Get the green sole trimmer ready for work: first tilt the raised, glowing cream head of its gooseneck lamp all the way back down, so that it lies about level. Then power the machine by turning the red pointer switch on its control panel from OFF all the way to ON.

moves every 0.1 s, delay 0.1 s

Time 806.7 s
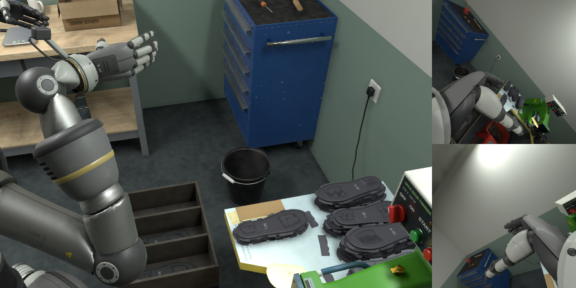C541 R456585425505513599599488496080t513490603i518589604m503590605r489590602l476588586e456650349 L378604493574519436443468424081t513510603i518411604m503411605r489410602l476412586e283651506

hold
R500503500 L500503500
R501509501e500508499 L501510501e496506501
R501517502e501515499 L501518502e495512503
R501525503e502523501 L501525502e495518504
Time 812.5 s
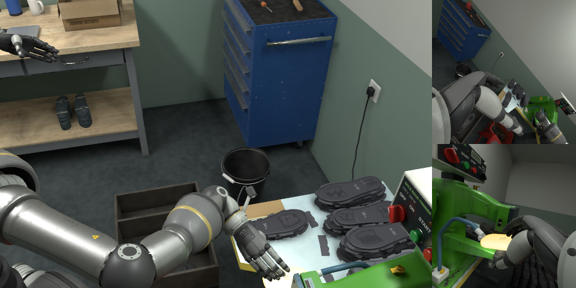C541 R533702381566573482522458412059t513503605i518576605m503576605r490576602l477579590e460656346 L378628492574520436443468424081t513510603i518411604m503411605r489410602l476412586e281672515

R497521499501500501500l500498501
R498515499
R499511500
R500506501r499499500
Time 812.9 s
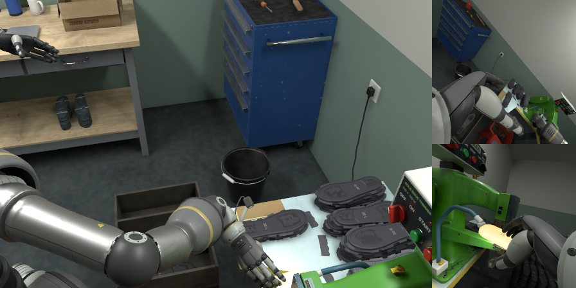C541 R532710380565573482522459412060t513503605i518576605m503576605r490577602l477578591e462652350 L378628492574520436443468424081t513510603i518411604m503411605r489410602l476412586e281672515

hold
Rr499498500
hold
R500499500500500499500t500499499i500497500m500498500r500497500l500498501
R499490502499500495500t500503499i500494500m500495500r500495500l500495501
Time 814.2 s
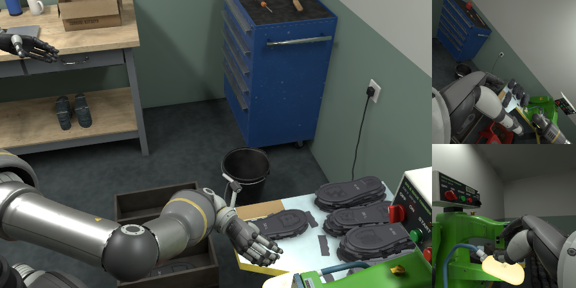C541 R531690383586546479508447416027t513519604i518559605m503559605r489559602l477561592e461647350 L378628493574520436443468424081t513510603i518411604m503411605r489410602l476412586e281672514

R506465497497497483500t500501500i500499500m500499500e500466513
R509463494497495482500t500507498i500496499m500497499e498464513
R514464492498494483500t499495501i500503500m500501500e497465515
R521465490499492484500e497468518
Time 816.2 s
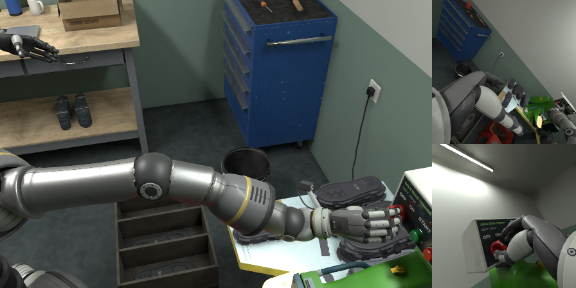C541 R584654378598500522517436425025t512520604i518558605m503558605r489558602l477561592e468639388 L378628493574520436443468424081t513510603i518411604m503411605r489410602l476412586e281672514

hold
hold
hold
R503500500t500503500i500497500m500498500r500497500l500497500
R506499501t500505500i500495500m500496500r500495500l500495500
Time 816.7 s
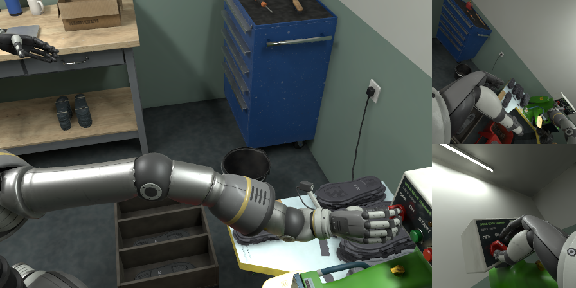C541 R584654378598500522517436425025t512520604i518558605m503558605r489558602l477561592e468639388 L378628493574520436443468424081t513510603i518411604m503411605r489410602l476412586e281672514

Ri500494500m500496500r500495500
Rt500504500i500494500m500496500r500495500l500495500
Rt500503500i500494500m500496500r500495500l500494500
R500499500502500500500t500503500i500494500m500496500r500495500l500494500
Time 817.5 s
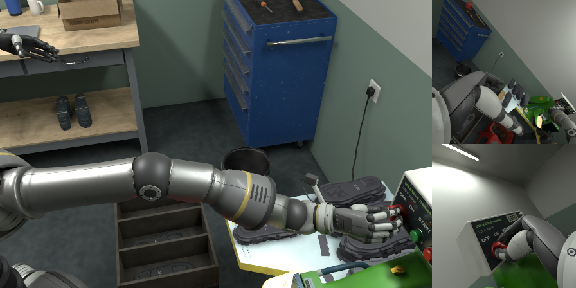C541 R586654378598500522520457412010t511523605i518544606m503548605r489548603l477547592e468638387 L378628492574520436443468424081t513510603i518411604m503411605r489410602l476412586e281672514

R501499499531500507500m500495501
R500499499531500506500t502504500m499500500r501497499
R500499499530500506500t504515496i499495498m500498498r500497499l500497500
R501499499530500506500t506526491i499490496m501494496r500495498
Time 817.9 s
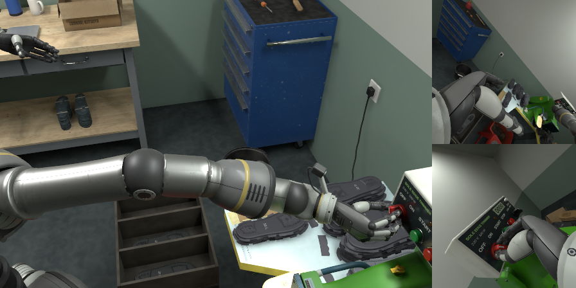C541 R586654377598500522522503402009t510522605i518541605m503547606r489550603l477544592e466631381 L378628492574520436443468424081t513510603i518411604m503411605r489410602l476412586e281672514

R500499498530500506500t507531487i499486493m501491495r501493497
R500498497530500507500
R500498497531500507500i498484492m500490495
R500499497531501506500m500491496
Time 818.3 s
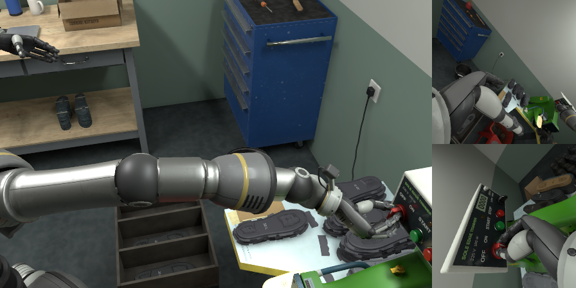C541 R586654377598501522520542411005t510526604i517541605m504546605r489549603l477541592e465628375 L379628493574520436443468424081t513510603i518411604m503411605r489410602l476412586e281672515

R500499497530501506500
R500498497528500505500
R500498497518500503500
hold
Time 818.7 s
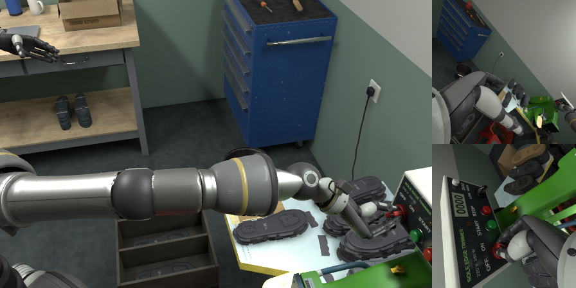C541 R586655376598500522513580442005t510526604i518541605m502546605r489549603l477541592e464630368 L379628493574520436443468424081t513510603i518411604m503411605r489410602l476412586e281672515

hold
hold
R499497498t505522492i498488494m501493497r501495498
R497497497t502508498i499496498m501498499r500498499
R493497496t500499500i500501500m500501500r500501500
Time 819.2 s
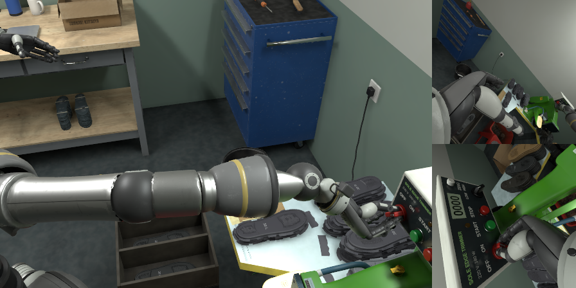C541 R586655376598500522512581443005t510526604i518541605m502546605r489549603l477541592e464630367 L379628493574520436443468424081t513510603i518411604m503411605r489410602l476412586e281672515

R488497496l500501500
R479498495t501499500r500501500l500502500
R472500495i500500499m500500499e483483468
R467501494t501497500i500504500m500504500r500503500l499504500e479481467
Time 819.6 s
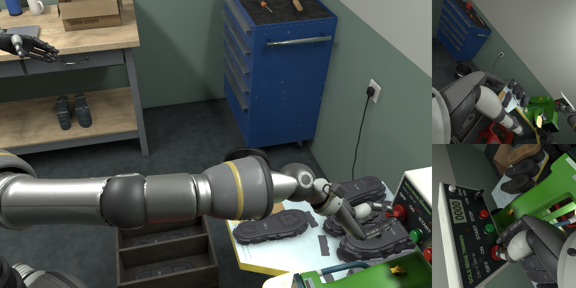C541 R581654374598500522513581443008t510525604i518543605m502548606r489551603l477542592e461626360 L378628492574520436443468424081t513510603i518411604m503411605r489410602l476412586e281672514

R464500492t501495500i500512500m500507500r500505499l500508500e476477471
R466500492t502493500i500514500m501510500r501508499l500516500
R471500493t502491500i499514500m501511500r501509500l500517500
R482500496t501490500i499513500m501511500r500510500l499515500
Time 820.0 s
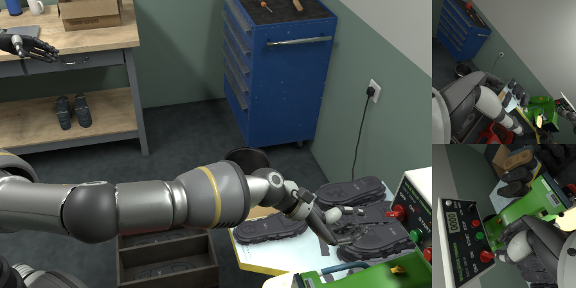C541 R566654371598500522513581443020t511520604i518552605m502554605r489556602l477551592e452617348 L378628492574520436443468424081t513510603i518411604m503411605r489410602l476412586e281672514

R493500498t501493500r500507500l500510499
Rt500498500m500504500
hold
Rt500502500l500501500
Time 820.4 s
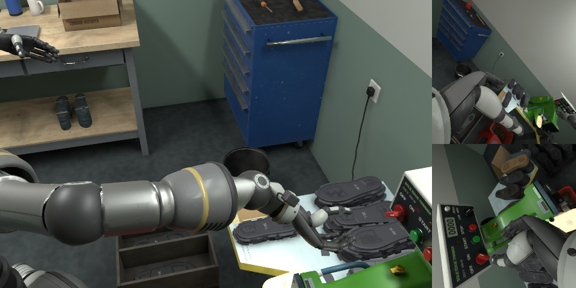C541 R562655370598500522513581443041t512511604i517565605m503565605r490566602l477567592e448614345 L378628493574520436443468424081t513510603i518411604m503411605r489410602l476412586e281672514

hold
hold
R500499501
hold
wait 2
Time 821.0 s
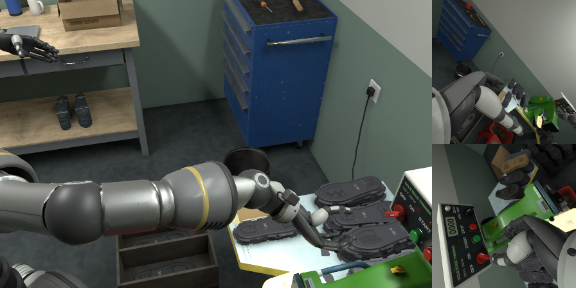C541 R562654370598500522513581443039t513513604i517565605m503565605r490566602l477568592e448614345 L378628493574520436443468424081t513510603i518411604m503411605r489410602l476412586e281672514

hold
hold
hold
hold
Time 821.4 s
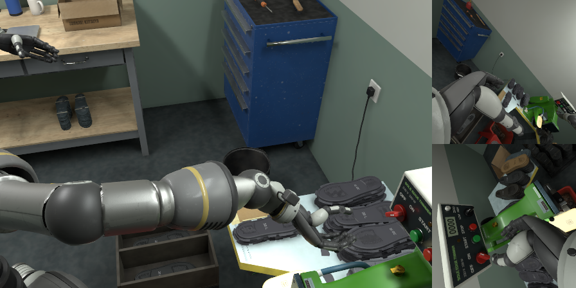C541 R562654370598500522513581443039t513513604i517565605m503565605r490566602l477568592e448614345 L378628493574520436443468424081t513510603i518411604m503411605r489410602l476412586e281672514

hold
hold
hold
hold
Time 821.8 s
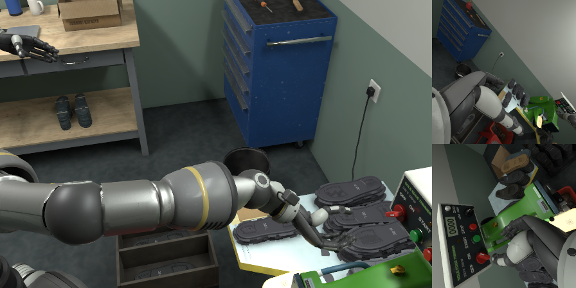C541 R562654370598500522513581443039t513513604i517565605m503565605r490566602l477568592e448614345 L378628493574520436443468424081t513510603i518411604m503411605r489410602l476412586e281672514

done
